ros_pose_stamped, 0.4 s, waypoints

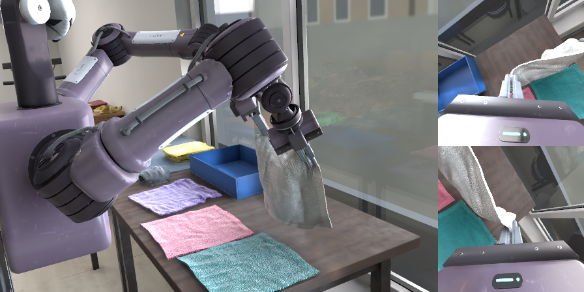R 612 -81 234, 51 9 -85, 76 -51 40, 3. L 607 102 284, 50 0 -87, -48 -83 -28, 3. Base. Camera -5 -877 544, 42 87 -25, 89 -45 -8
right_pose: {position: {x: 0.6122, y: -0.0813, z: 0.2341}, orientation: {x: 0.830, y: 0.488, z: 0.254, w: 0.094}}
right_gripper: {position: 0.0028}
left_pose: {position: {x: 0.6072, y: 0.1023, z: 0.2841}, orientation: {x: -0.925, y: 0.279, z: -0.247, w: 0.075}}
left_gripper: {position: 0.0030}
base: {forward: 0.0000, left: 0.0000, turn_left: 0.000}

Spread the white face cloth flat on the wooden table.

right_pose: {position: {x: 0.6054, y: -0.0906, z: 0.2808}, orientation: {x: 0.856, y: 0.449, z: 0.228, w: 0.119}}
right_gripper: {position: 0.0000}
left_pose: {position: {x: 0.6051, y: 0.1016, z: 0.2816}, orientation: {x: -0.922, y: 0.289, z: -0.245, w: 0.077}}
left_gripper: {position: 0.0048}
base: {forward: -0.0001, left: 0.0001, turn_left: 0.000}
